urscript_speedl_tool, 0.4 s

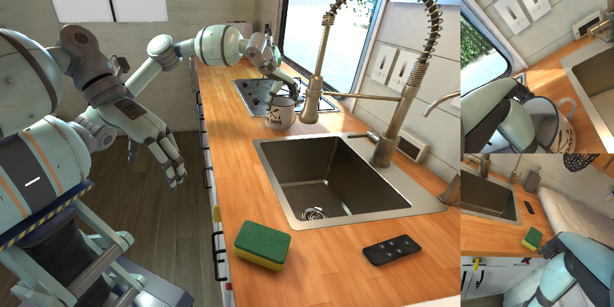R -139 276 367, 0 100 0, 90 0 -44, 96, tips 15 -12 123, 21 106 124, 4 106 125, -13 107 122. L 181 332 799, 1 100 0, -93 1 -37, 86, tips 15 3 125, 22 -98 125, 4 -99 125, -13 -95 121. Camera 1336, 0 56 83, 100 -1 0

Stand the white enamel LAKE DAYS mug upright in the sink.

speedl(in_tool([0.000, 0.000, 0.000, 0.00, 0.00, 0.00]), a=5) # right
rq_move(0) # right
set_thumb([0.000, 0.000, 0.000]) # right
set_index([0.000, 0.000, 0.000]) # right
set_middle([0.000, 0.000, 0.000]) # right
set_ring([0.000, 0.000, 0.000]) # right
speedl(in_tool([0.000, 0.001, -0.071, 0.00, 0.00, 0.00]), a=5) # left
rq_move(68) # left
set_thumb([0.000, 0.000, 0.000]) # left
set_index([0.000, 0.000, 0.000]) # left
set_middle([0.000, 0.005, -0.002]) # left
set_ring([0.000, 0.002, 0.002]) # left
